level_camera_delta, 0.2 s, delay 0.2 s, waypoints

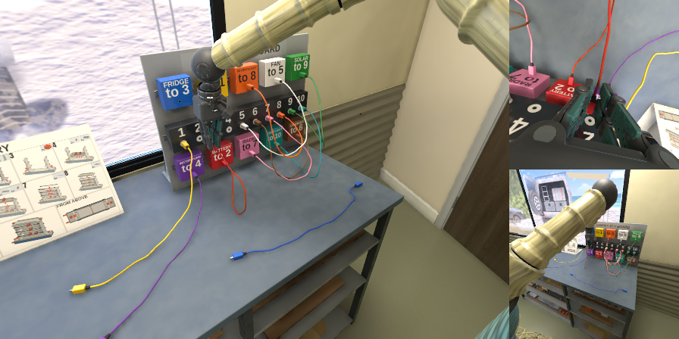R -143 376 741, -10 99 14, -83 0 -56, 14. Camera 1439, -1 55 84, 100 3 0

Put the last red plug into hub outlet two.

R480504512500500500486
